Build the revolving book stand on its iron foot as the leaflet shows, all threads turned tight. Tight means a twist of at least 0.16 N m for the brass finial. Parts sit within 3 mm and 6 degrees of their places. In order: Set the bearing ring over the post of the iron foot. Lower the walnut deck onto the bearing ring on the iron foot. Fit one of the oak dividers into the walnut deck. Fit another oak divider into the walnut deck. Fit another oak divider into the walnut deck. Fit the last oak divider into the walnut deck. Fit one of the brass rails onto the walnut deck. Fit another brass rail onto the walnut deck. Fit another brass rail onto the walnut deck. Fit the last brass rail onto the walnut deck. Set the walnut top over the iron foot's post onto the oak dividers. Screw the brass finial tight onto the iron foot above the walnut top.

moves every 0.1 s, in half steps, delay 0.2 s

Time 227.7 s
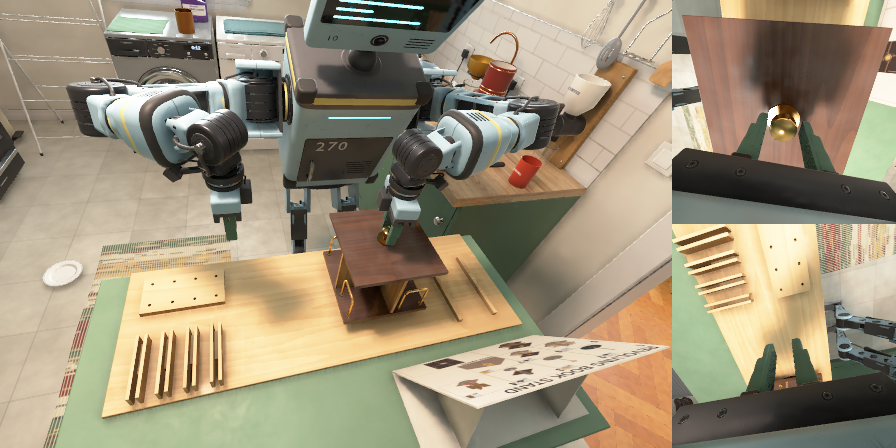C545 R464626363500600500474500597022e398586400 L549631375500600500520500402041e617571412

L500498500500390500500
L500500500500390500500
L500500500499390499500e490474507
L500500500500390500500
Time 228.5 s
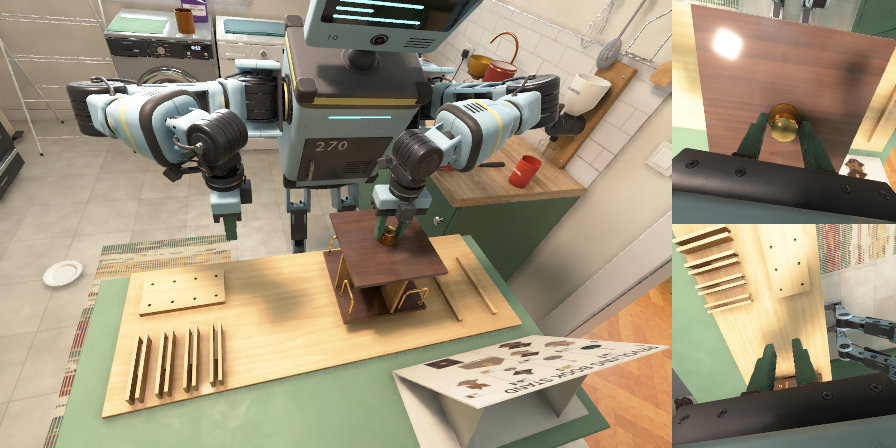C545 R464626363500600500474500597022e398586400 L549631376499600500596501529041e614560415

hold
L500500500500500500483
hold
hold
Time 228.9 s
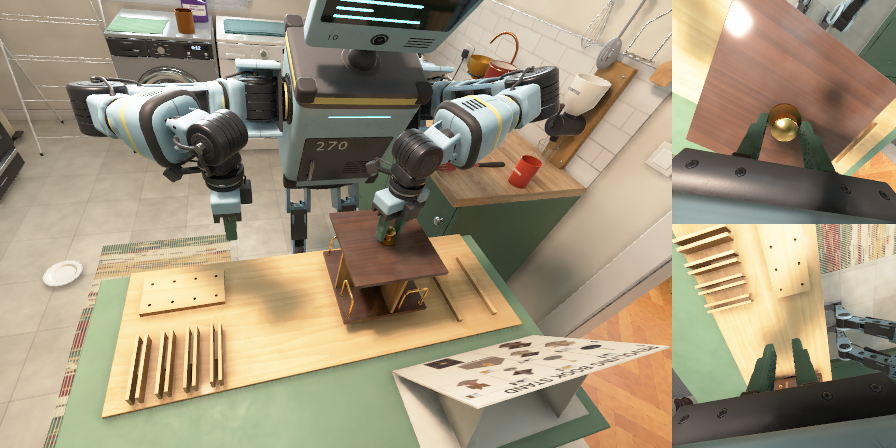C545 R464626363500600500474500597022e398586400 L549631375499600500583501555041e613558416

hold
L500500500500508500491
L500500500500548500500
L500500500500588500500
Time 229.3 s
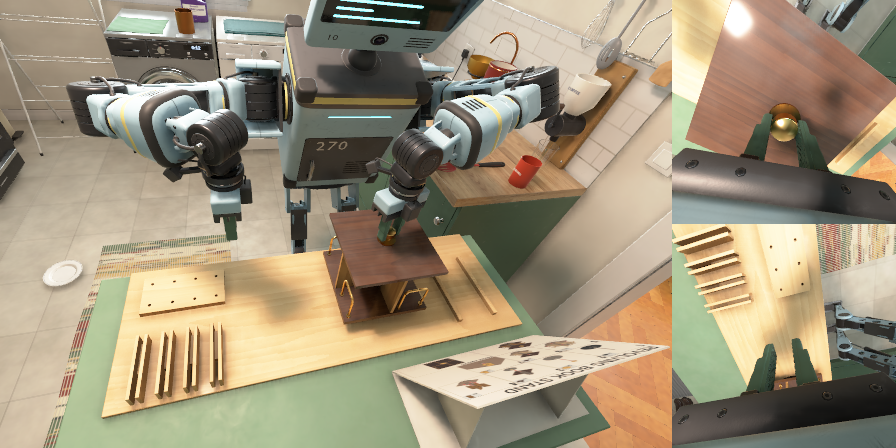C545 R464626363500600500474500597022e398586400 L549631375499600500583501555031e613558416

L500500500500606500500
L500500500500608500500e509520495
L500500500500610500500
L500500500500610500500
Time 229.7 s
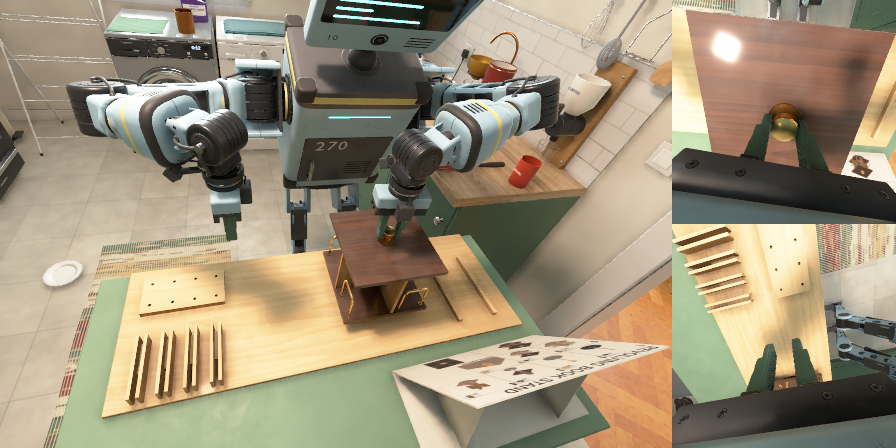C545 R464626363500600500474500597022e398586400 L549631375499600500600501503031e614562415

L500500500500610500500
L500500500500610500500
L500500500500610500500e504516496
L501500499500610500500
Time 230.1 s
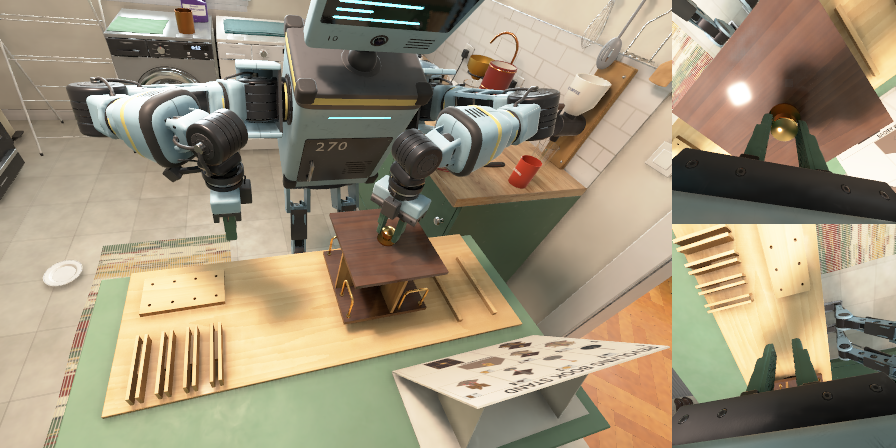C545 R464626363500600500474500597022e398586400 L549631376499600500570500429031e616568413

L501500499500610500500
L501500499500610500500
L501500499500610500500e502516496
L501500499500610500500
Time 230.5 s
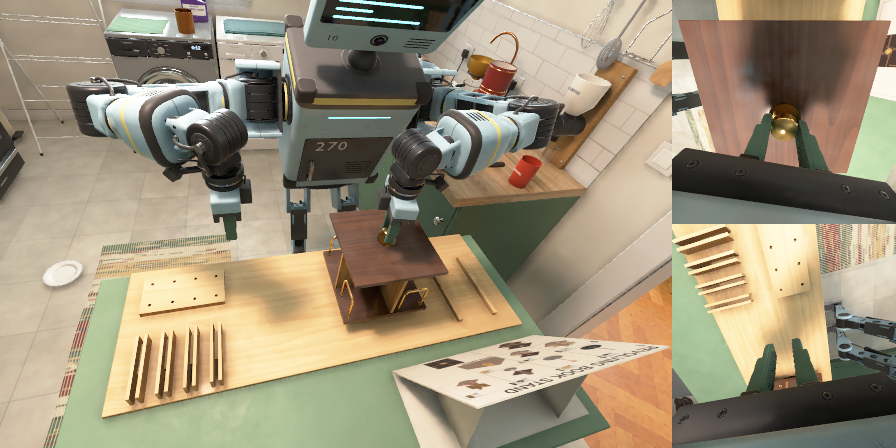C545 R463626363500600500474500597022e398586400 L549631376499600500494500400031e617572412

L500500497500610500500
L500500497500610500500
L500500497500610500500e500510497
L500500497500610500500
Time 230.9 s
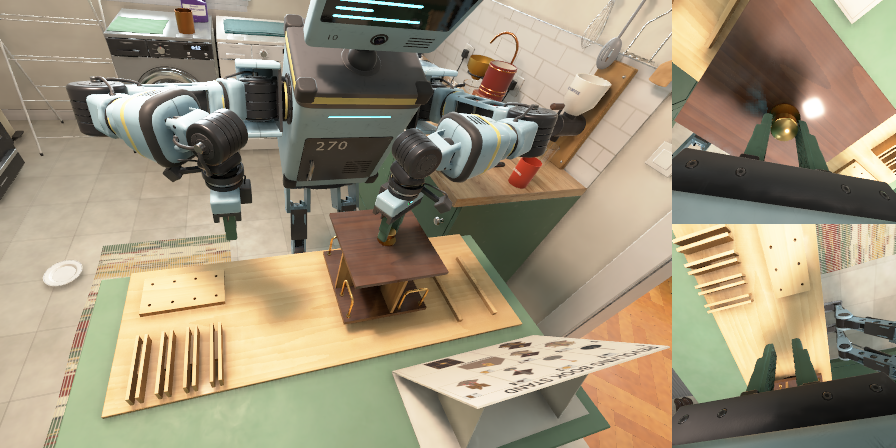C545 R464626363500600500474500597022e398586400 L549631376499600500423499437031e618576411

L500500497500610500500
L499500496500610500500
L499500496499610501500e497508497
L499500496499602501500
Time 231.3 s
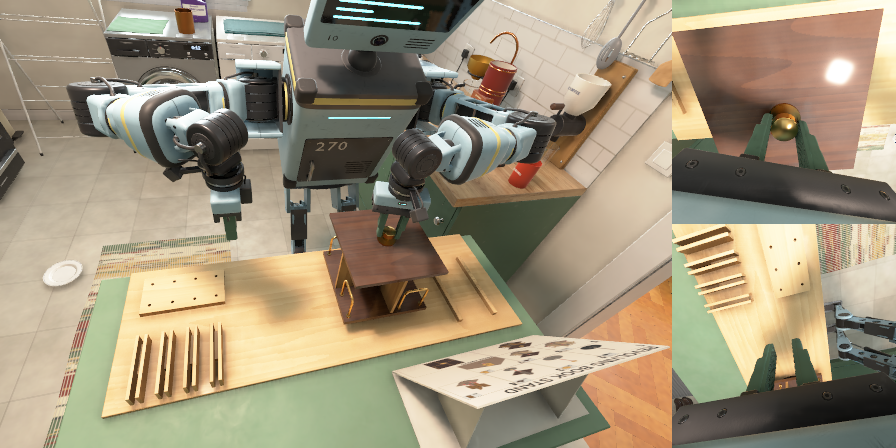C545 R464626363500600500474500597022e398586400 L549631376499600500400499504031e618579411

L497498497499564501500
L497498497499522501500
hold
hold
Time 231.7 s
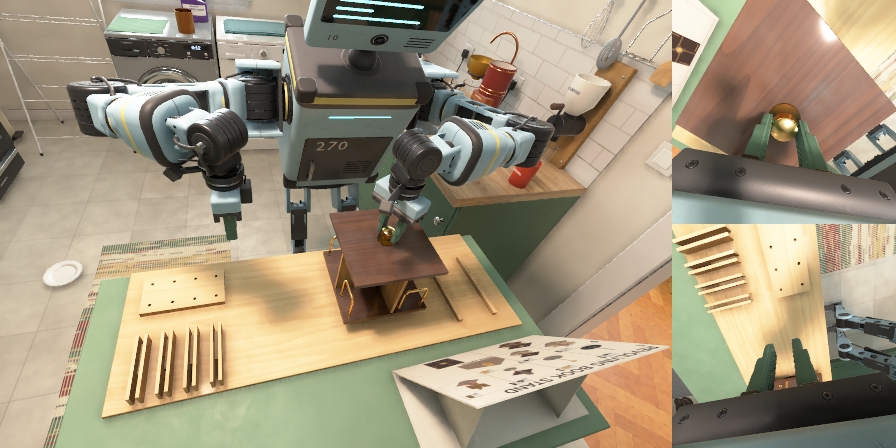C545 R464626363500600500474500597022e398586400 L550632376500600500432500574031e618581410

L497498497500500500510
hold
hold
hold
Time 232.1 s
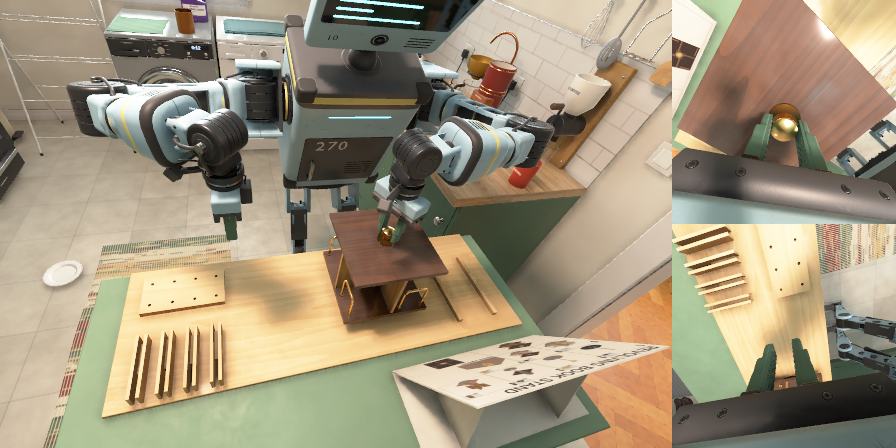C545 R464626363500600500474500597022e398586400 L550632376500600500434500575032e618581410

L500502500499492501500
L500502500499456501500
L500500500500418500500
L500500500500400500500
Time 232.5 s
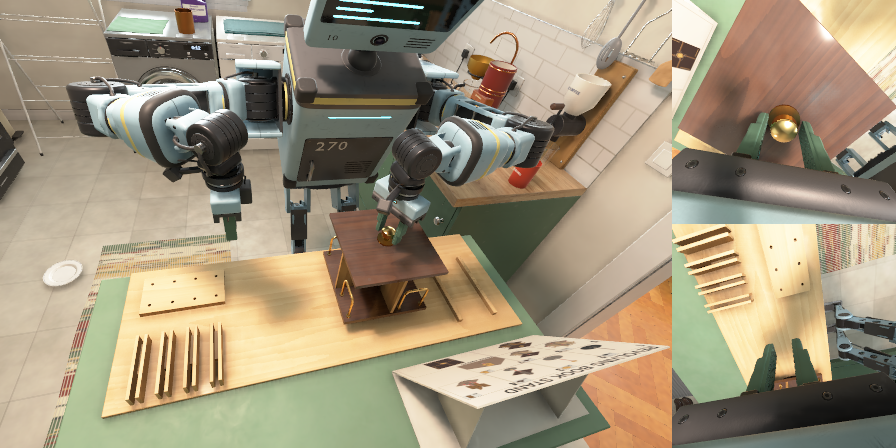C545 R464626363500600500474500597022e398586400 L549631375499600500432500574041e618581410

L500500500500396500500e496484501
L500500500500396500500
L499500501500398500500
L500500500501396501500
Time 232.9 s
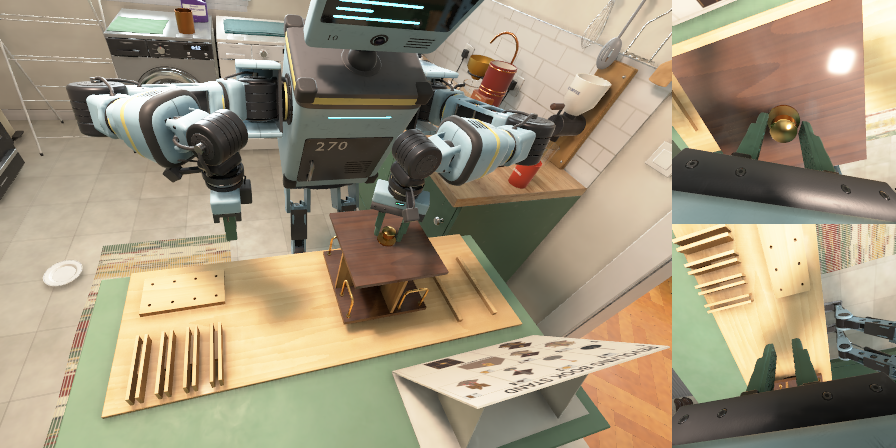C545 R464626363500600500474500597022e398586400 L549632375500600499401500514041e618579411

L500498500500396500500e497484503
L500500500500396500500
L500500500500398500500e498482504
L503500500500396500500
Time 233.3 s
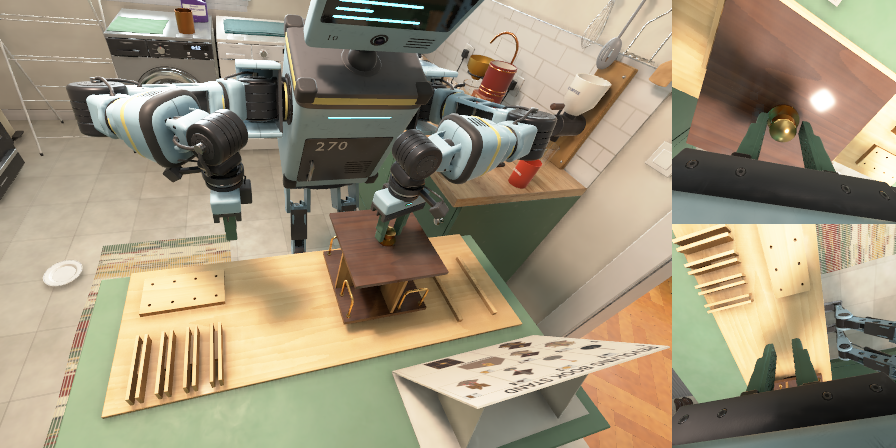C545 R464626363500600500474500597022e398586400 L549631375500600500420500440041e618576411

L500500500500396500500
L500500500500396500500e496480504
L500500500500398500500
L500500500500398500500
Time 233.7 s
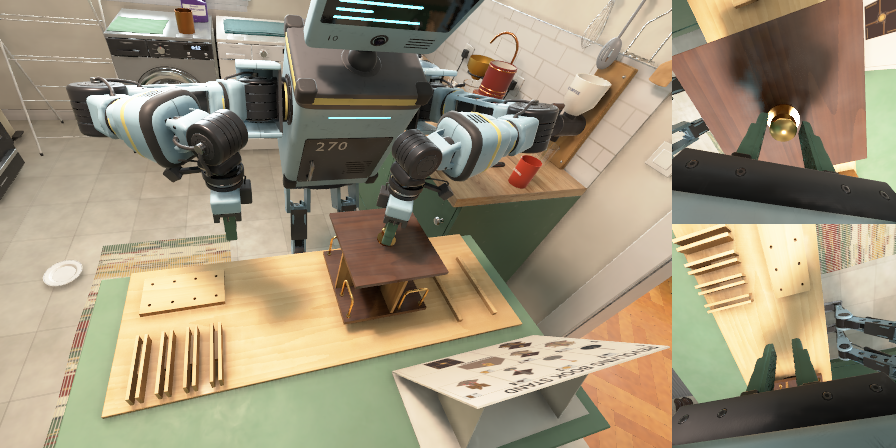C545 R464626363500600500474500597022e398586400 L549631375500600500486500401041e617573412

L500500500500396500500
L500500500500396500500e494472508
L500500500500398500500
L500500500499396499500
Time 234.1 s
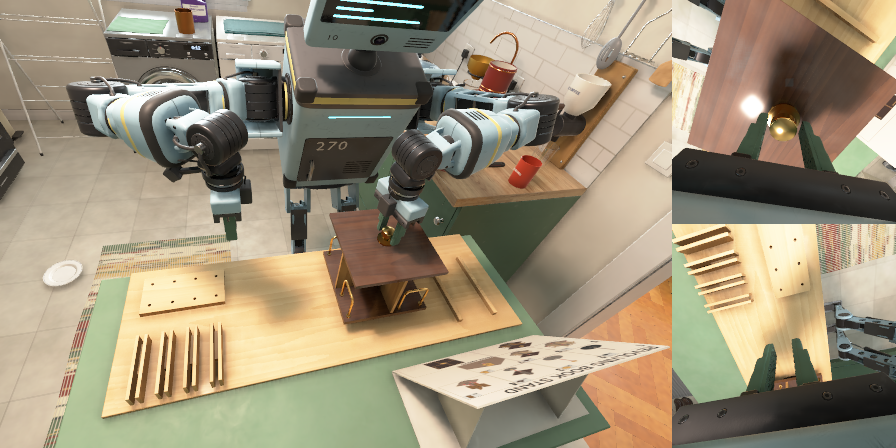C545 R464626363500600500474500597022e398586400 L549631375499600500560500420041e616569413

L500500500499396499500
L499500501500396500500
L500500500500398500500
L501498501500396500500
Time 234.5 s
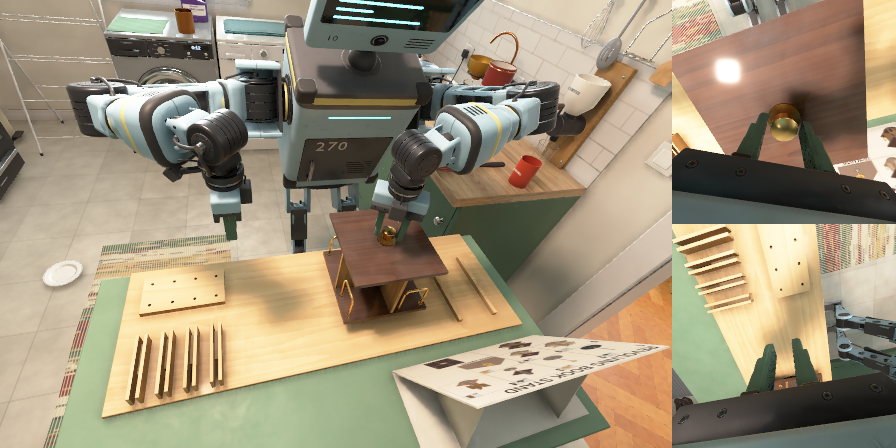C545 R464626363500600500474500597022e398586400 L549631375500600500599500486041e615563414

L500500500500396500500e488470511
L500500500500396500500
L500500500500396500500
L500500500500396500500
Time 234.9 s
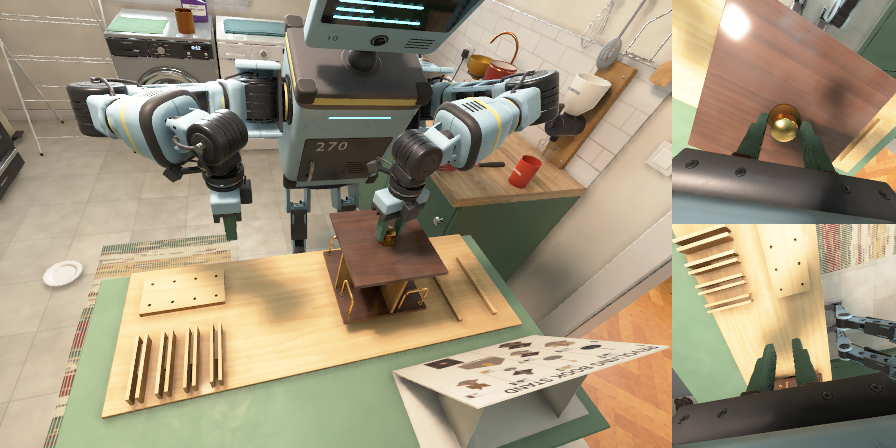C545 R464626363500600500474500597022e398586400 L549631376499600500581501559041e612558416

L501500499500404500500
L500500500500442500500
L500500500500480500500
hold
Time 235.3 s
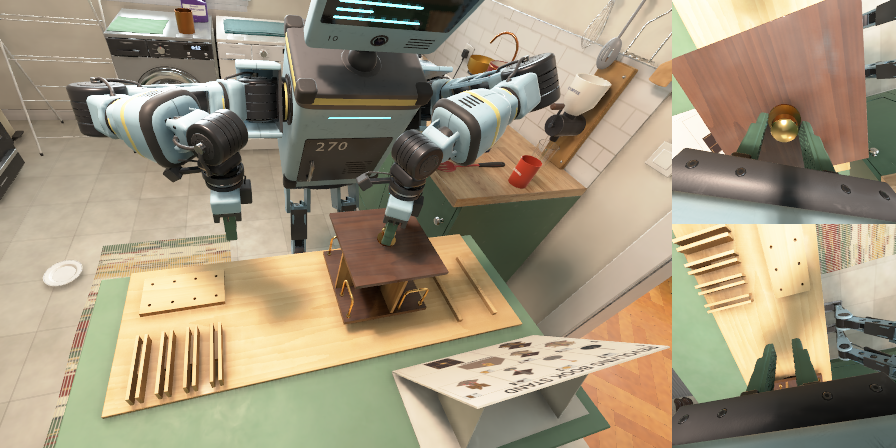C545 R464626363500600500474500597022e398586400 L549631375499600500517501599041e609553418

hold
L500500500500500500483
hold
L500500500
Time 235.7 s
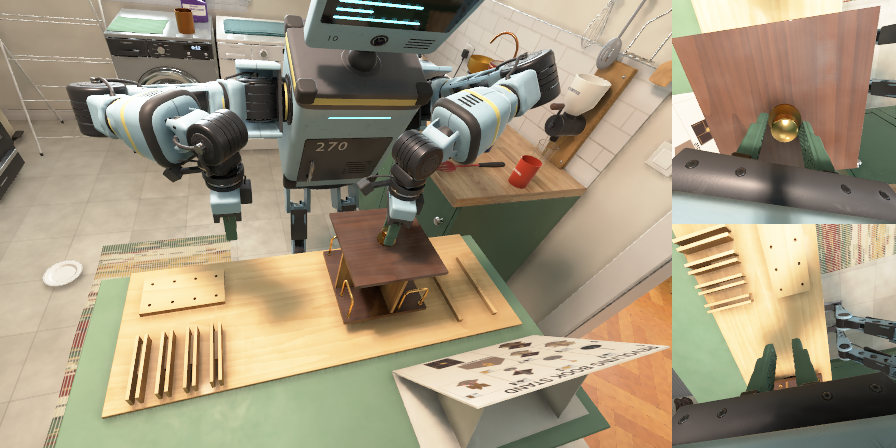C545 R464626363500600500474500597022e398586400 L549631375499600500508500600041e609552418

hold
L500500500500508500500
L499500499500544500491
L499500499500582500500
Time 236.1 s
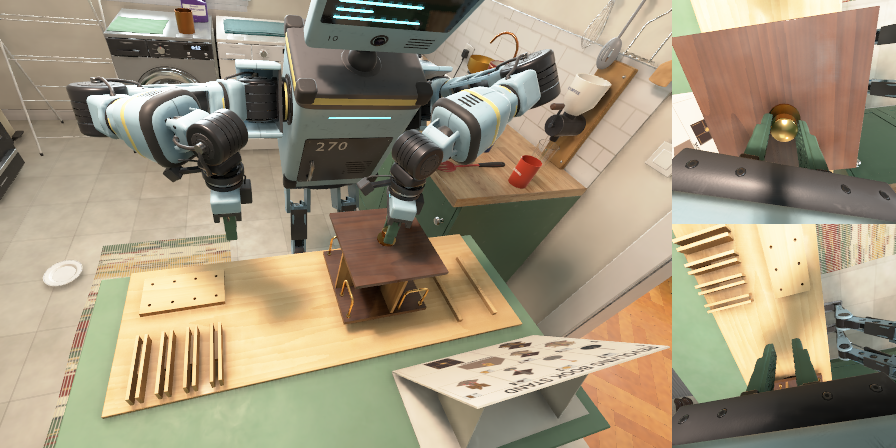C545 R464626363500600500474500597022e398586400 L549631376499600500508500600031e609552418

L499500499500600500500e514522492
L499500499500604500500
L500500500500604500500
L500500500500604500500
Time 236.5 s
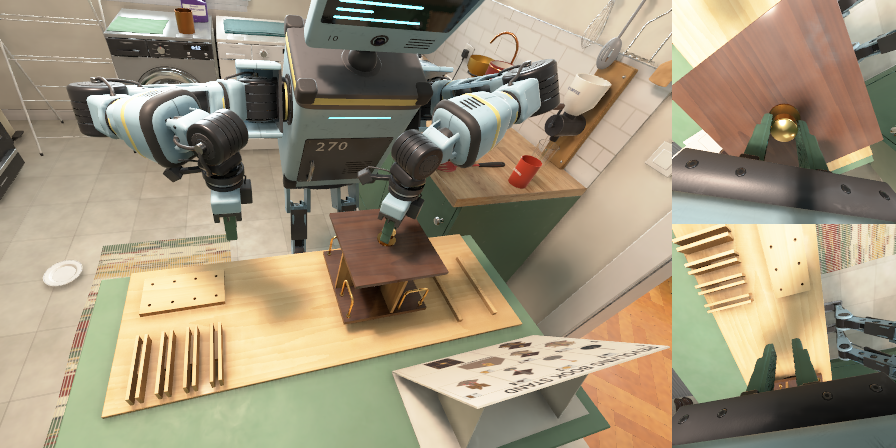C545 R464626363500600500474500597022e398586400 L549632376500600500556500583031e611556417

L500500500500604500500
L500500500501604501500e511522495
L500500500501602501500
L500500500500604500500
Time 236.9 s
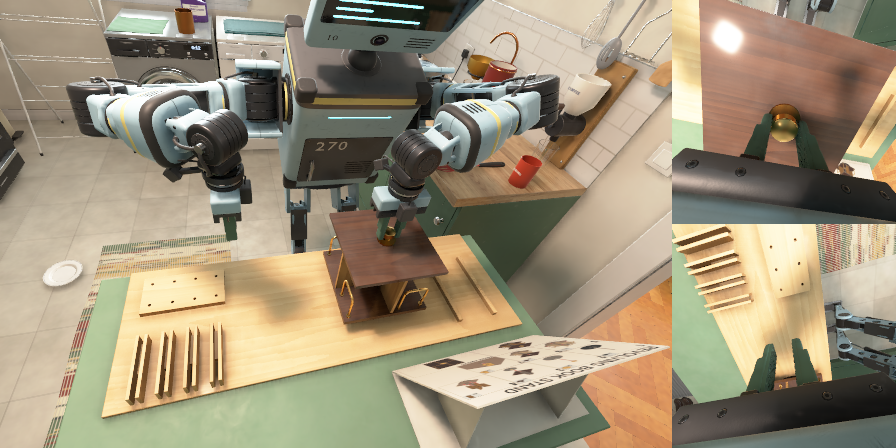C545 R464626363500600500474500597022e398586400 L549632376500600499598500518031e614562415

L500498500500604500500
L500498500500604500500
L500498500500604500500e507518496
L500498500500602500500
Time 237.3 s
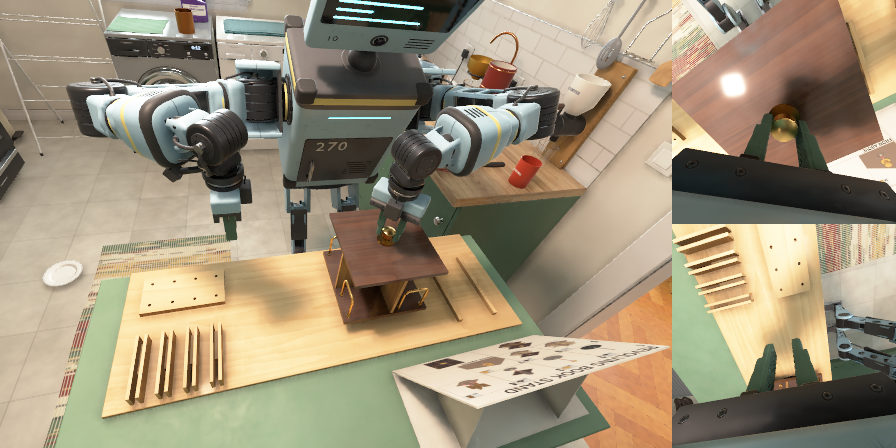C545 R464626363500600500474500597022e398586400 L549632376500600500583500444031e616567413

L500498500500602500500
L500498500501604501500e502514496
L501498499501604501500
L500498497500602500500
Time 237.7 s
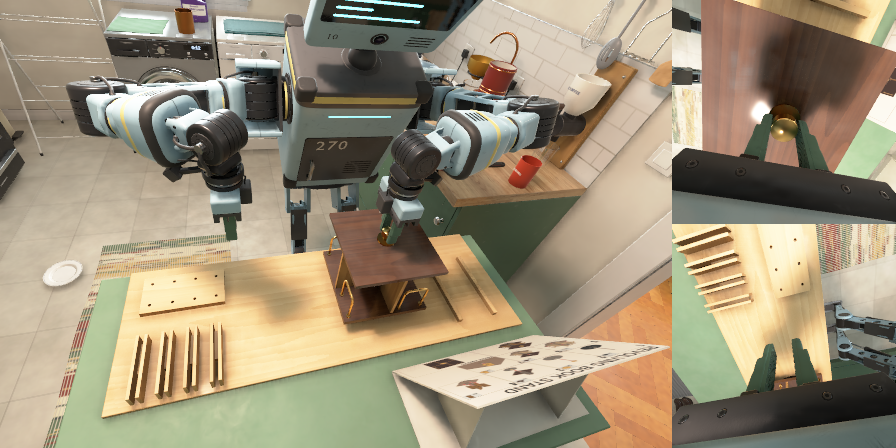C545 R464626363500600500474500597022e398586400 L549632376500600500520500402031e617571412

L500498497500604500500
L500498497500604500500
L500498497500602500500e500510497
L500498497500604500500
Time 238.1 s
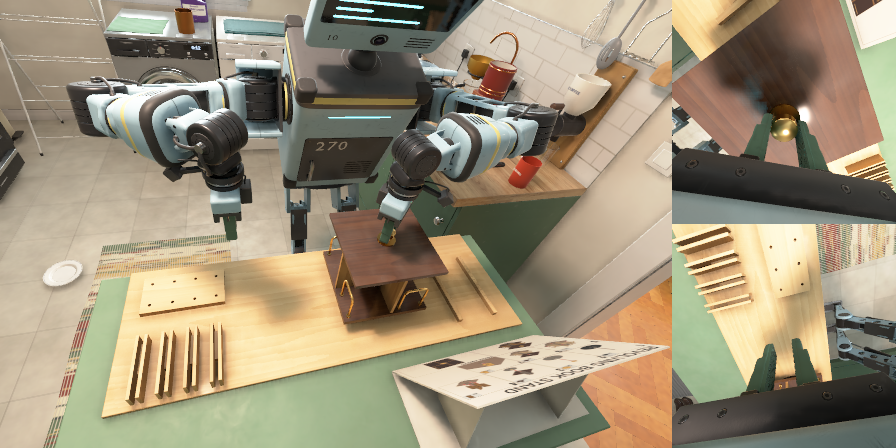C545 R464626363500600500474500597022e398586400 L549632376499600500445499417031e618575411

L500498497500604500500
L500498497500604500500
L500498497500602500500e499506499
L499498496499604501500
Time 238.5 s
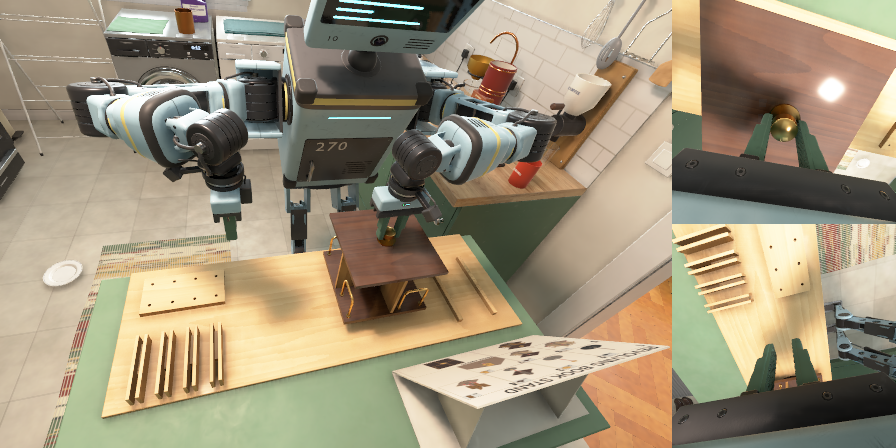C545 R464626363500600500474500597022e398586400 L549632376499600500402499480031e618579411

L497498497499604501500
L497498497499596501500
L497498497499560501500
hold
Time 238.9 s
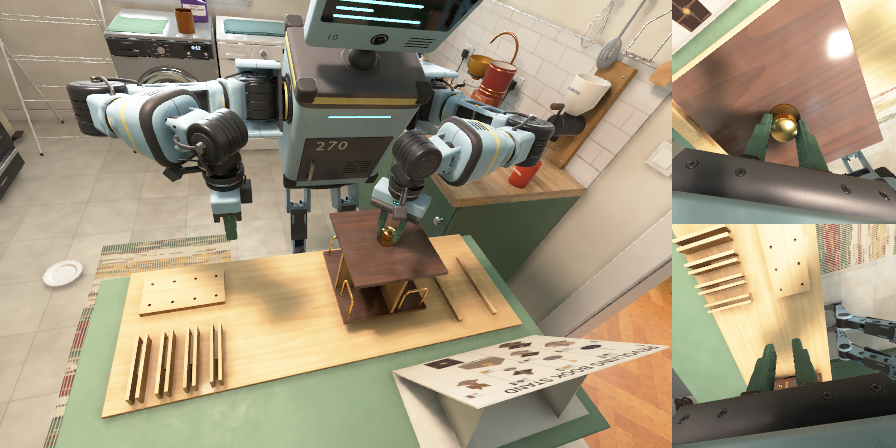C545 R464626363500600500474500597022e398586400 L550632376500600500416499555031e618581410

hold
hold
L497498497500500500510
hold
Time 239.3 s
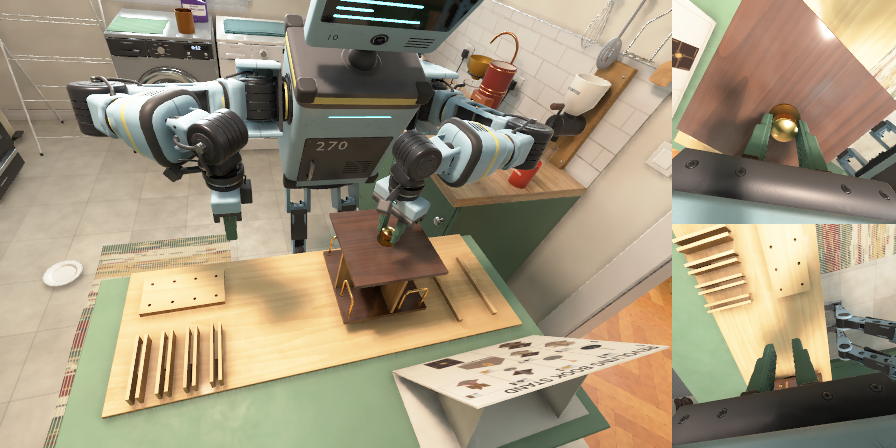C545 R464626363500600500474500597022e398586400 L550632376500600500434500575031e618582410

hold
hold
L501500501500476500500
L501500501500434500500e503490503
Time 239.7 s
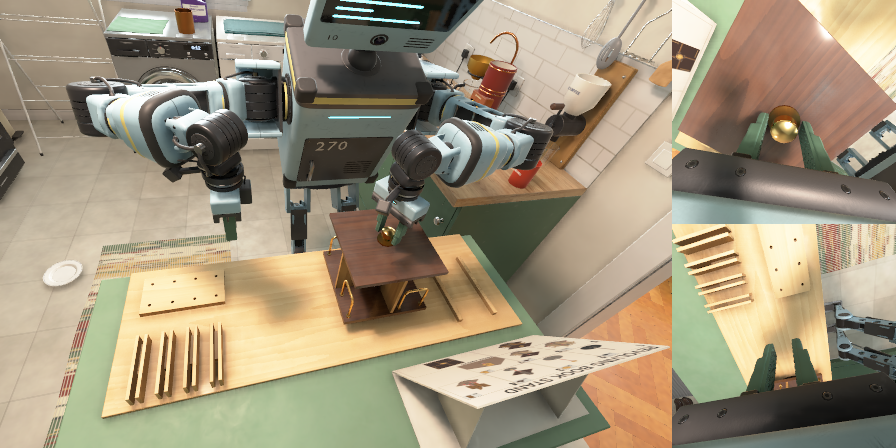C545 R463626363500600500474500597022e398586400 L549632375500600500434500575041e618582410

L500500500500406500500
L500500500500398500500
L500500500500398500500e501484504
L500500500500396500500
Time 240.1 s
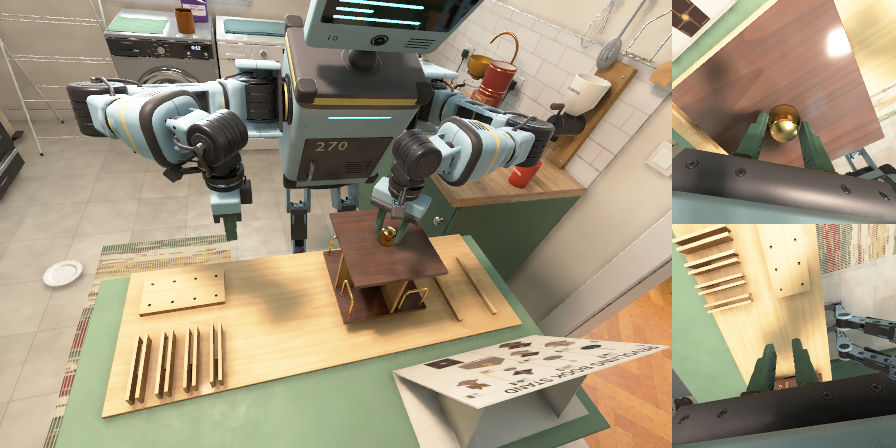C545 R464626363500600500474500597022e398586400 L549632375500600500409500541041e618581410

L500500500500396500500
L500500500500396500500
L500500500500396500500e498480504
L500500500500396500500
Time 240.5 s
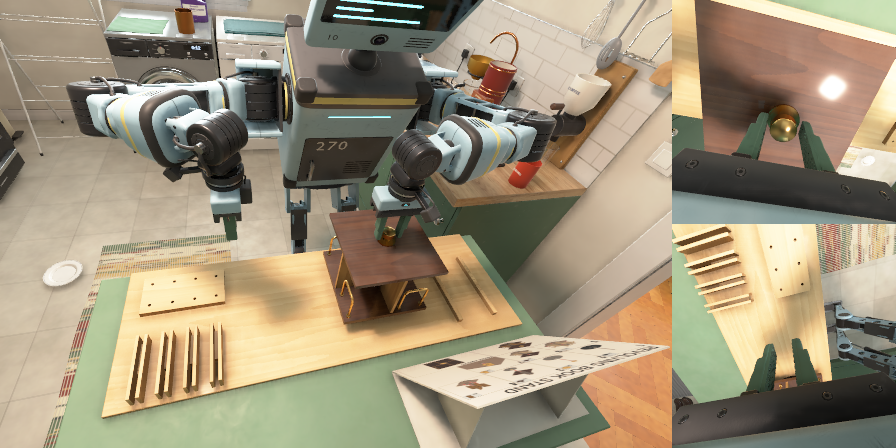C545 R464626363500600500474500597022e398586400 L549632375499600500406499466041e618578411

L500500500500398500500
L500500500500398500500
L500500500500396500500
L500500500500396500500e497476506
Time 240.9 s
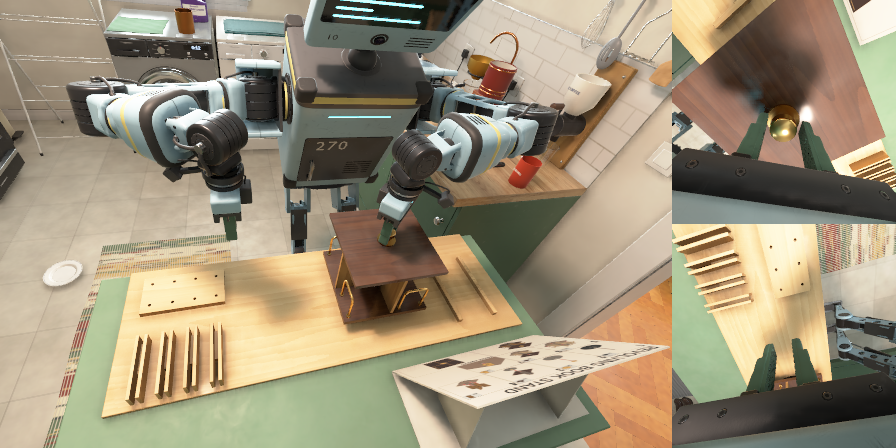C545 R464626363500600500474500597022e398586400 L549632375499600500458500409041e617574411

L500500500500396500500
L500500500500396500500
L500500500500396500500
L500500500500396500500
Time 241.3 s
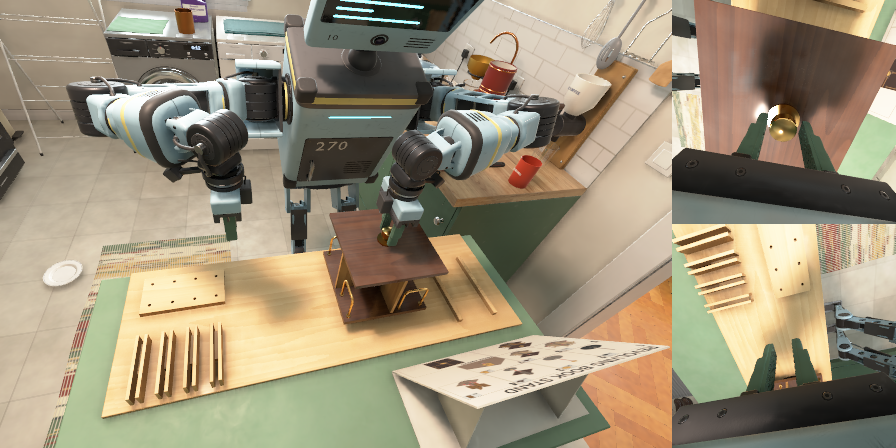C545 R464626363500600500474500597022e398586400 L549632375499600500533500406041e617570412

L500500500500398500500
L501500501500396500500e494474508
L500498500500396500500
L500498500500398500500
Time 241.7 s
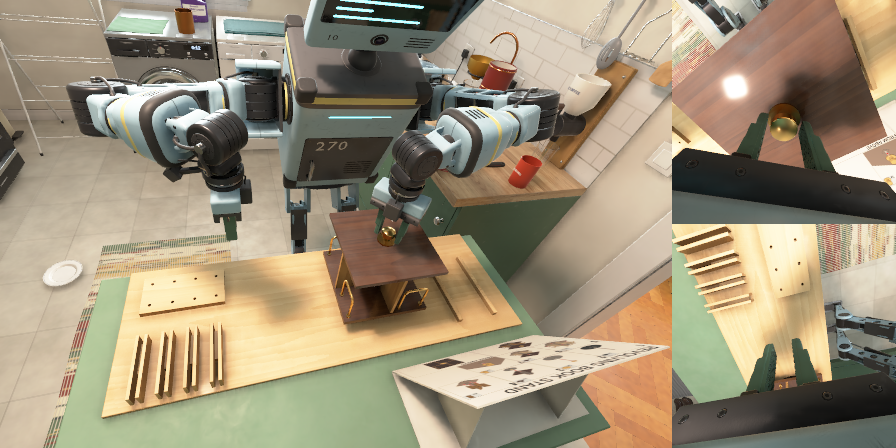C545 R464626363500600500474500597022e398586400 L549632375499600500590501457041e616567413

L500500500500396500500
L500502500501398499500
L500500500501398499500e483470508
L500500500500396500500
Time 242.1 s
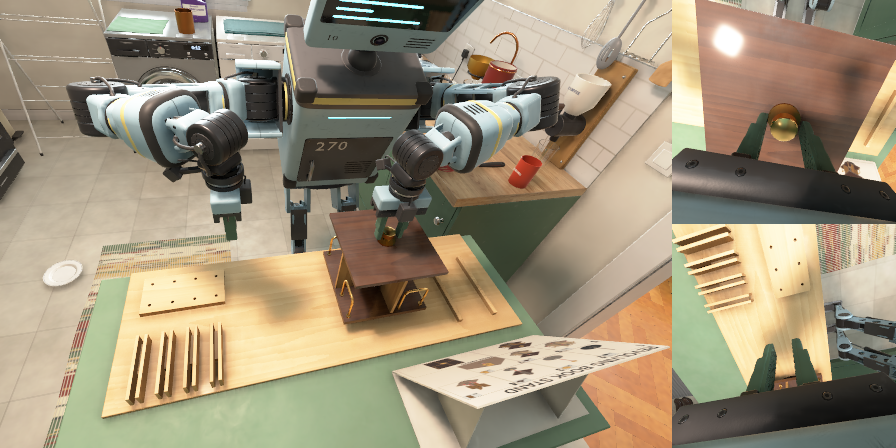C545 R464626363500600500474500597022e398586400 L549632375499600500594501534041e614561415

L500500500499396499500
L501502501500396500500
L500498500500420500500
L500498500500462500500
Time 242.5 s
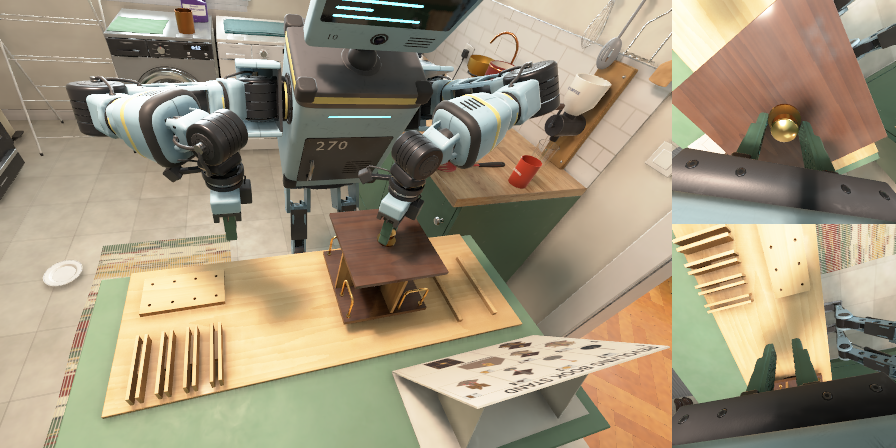C545 R464626363500600500474500597022e398586400 L549632376500600500543500590041e611555417

hold
hold
L500500500500502500483
hold
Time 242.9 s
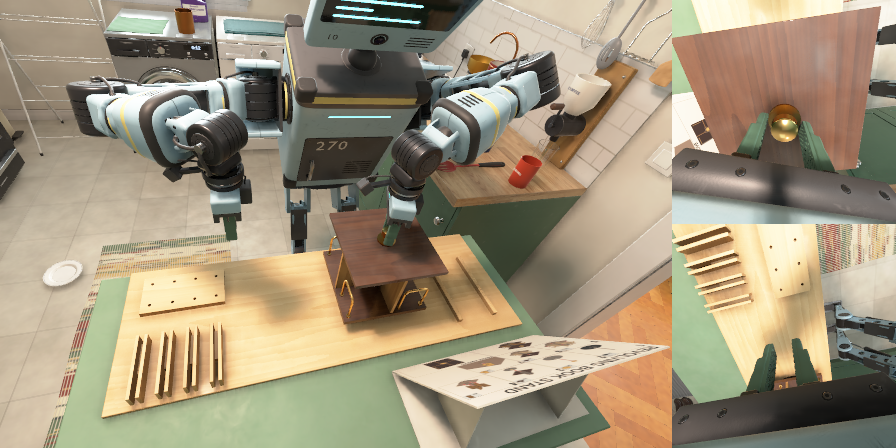C545 R464626363500600500474500597022e398586400 L549632375499600499508501600041e609553418

hold
L500500500500500500500
L500500500500506500500
L500500500500544500491
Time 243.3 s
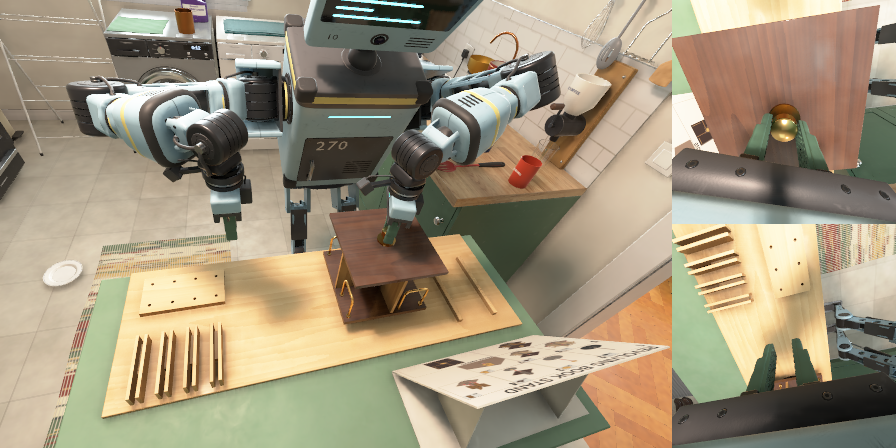C545 R464626363500600500474500597022e398586400 L549632376499600500508500600031e609553418

L500500500500584500500
L500500500500600500500
L499500499500602500500e512524492
L499500499500604500500
